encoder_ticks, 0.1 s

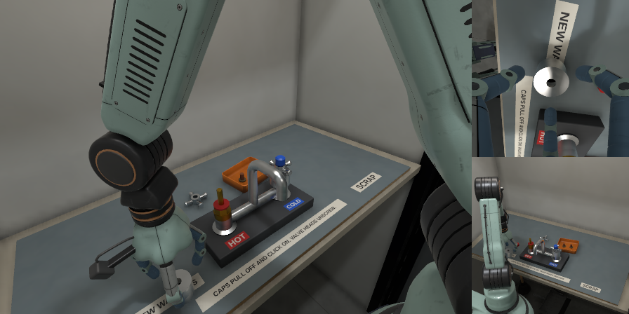R joints -34 16 128 -9 30 61, 292 210 64, 0 0 -100, 94 -33 0, 71, tips 0 -43 147, 37 21 147, -37 22 147. Torso joints 279. Base. Camera -1 254 456, 72 -47 -51, -58 -81 -8
1658,2228,3505,1951,2392,2739,71,0,-43,147,37,21,147,-37,22,147,279,0,0,2048

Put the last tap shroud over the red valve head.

1659,2234,3505,1951,2386,2739,68,0,-41,147,35,20,146,-36,20,146,279,0,0,2048
